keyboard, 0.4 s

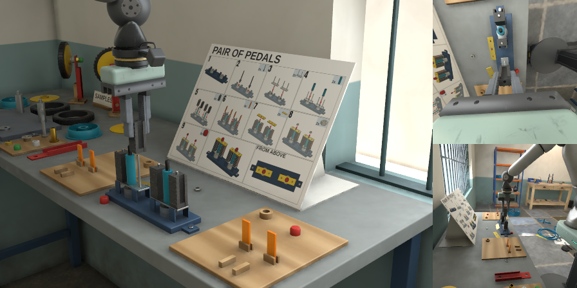R -153 280 983, 0 100 0, -75 0 -66, 24. Camera 1196, 0 30 95, 100 1 0

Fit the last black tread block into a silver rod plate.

> a1 f7 w2 x23
